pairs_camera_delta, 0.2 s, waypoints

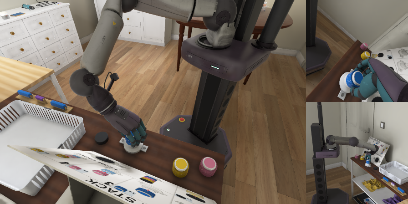R -73 115 565, 1 74 67, 94 22 -26, 47, tips 11 15 124, 23 77 125, 5 77 125, -12 70 122, -27 72 109. Base. Camera 525, -1 -74 -67

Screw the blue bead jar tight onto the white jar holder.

position x=+0 y=+0 z=+0 rotation rx=+0.0 ry=-0.1 rz=-0.2 grip=+20 thumb thumb_x=+2 thumb_y=-13 thumb_z=+0 index index_x=-1 index_y=+15 index_z=+0 middle middle_x=+0 middle_y=+13 middle_z=+0 ring ring_x=+0 ring_y=+17 ring_z=+1 little little_x=+0 little_y=+17 little_z=-1 | base forward=+0 left=+0 turn_left=+0.0
